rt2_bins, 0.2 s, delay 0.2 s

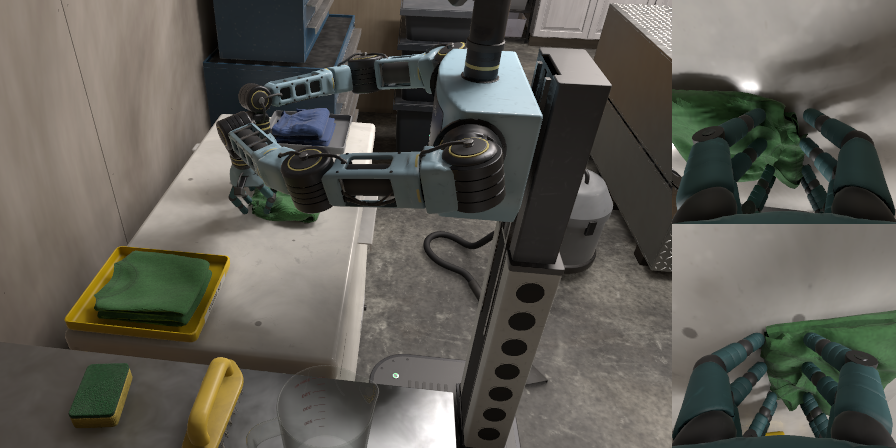R 527 -187 22, -9 20 -98, -100 0 9, 40, tips 19 -28 131, 19 28 131, -19 28 131, -19 -28 131. L 520 -85 25, -9 -19 -98, 100 0 -9, 38, tips 19 27 131, 19 -27 131, -19 -27 131, -19 26 131. Base. Camera 193 983 764, 10 -80 -59, -99 -13 1

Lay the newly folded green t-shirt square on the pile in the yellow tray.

0 128 128 128 128 128 128 162 128 128 128 128 128 128 128 128 128 128 128 128 128 135 128 144 124 126 168 128 128 128 128 128 128 128 128 128 128 128 128 128 128 128
